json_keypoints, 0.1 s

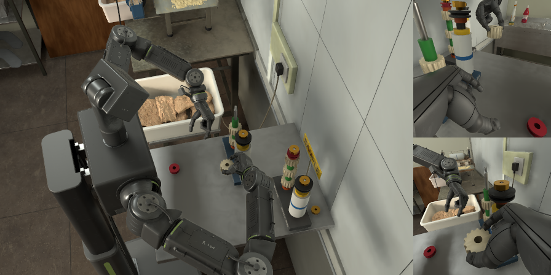R 369 -17 190, -54 47 -70, 66 75 0, 25, tips 13 13 105, 12 64 105, 6 37 54, -8 34 48, -18 34 43. L 333 196 116, -53 -40 -75, -60 80 -1, 34, tips 13 -7 104, 13 -71 106, 6 -36 62, -8 -34 55, -18 -33 50. Base. Camera 91 -784 1476, 16 57 -81, 95 -32 -4
{"right": {"points": [434.0, -73.4, 273.6, 354.7, -33.9, 189.5, 384.2, -0.1, 189.6], "thumb": [12.7, 12.9, 104.5], "index": [12.4, 64.1, 105.2], "middle": [5.7, 36.8, 53.6], "ring": [-8.0, 33.9, 48.5], "little": [-17.7, 33.5, 43.5]}, "left": {"points": [396.5, 244.4, 205.8, 316.8, 217.5, 116.1, 349.4, 174.2, 116.5], "thumb": [12.8, -7.0, 104.4], "index": [12.8, -71.4, 105.6], "middle": [5.7, -36.4, 62.2], "ring": [-7.9, -33.8, 55.0], "little": [-18.1, -32.8, 49.7]}, "base": [0.0, 0.0, 0.000]}

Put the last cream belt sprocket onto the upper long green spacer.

{"right": {"points": [427.1, -35.3, 335.3, 352.3, 10.7, 252.1, 372.3, 33.5, 252.3], "thumb": [13.7, 29.9, 101.5], "index": [14.7, 48.9, 102.2], "middle": [5.7, 37.8, 52.7], "ring": [-8.0, 34.9, 47.7], "little": [-17.4, 33.6, 43.3]}, "left": {"points": [348.1, 210.6, 168.9, 266.8, 197.3, 77.5, 292.7, 149.6, 77.6], "thumb": [13.4, -7.5, 104.3], "index": [13.2, -71.7, 105.5], "middle": [5.7, -36.4, 61.7], "ring": [-8.0, -33.8, 55.1], "little": [-17.9, -32.8, 49.8]}}
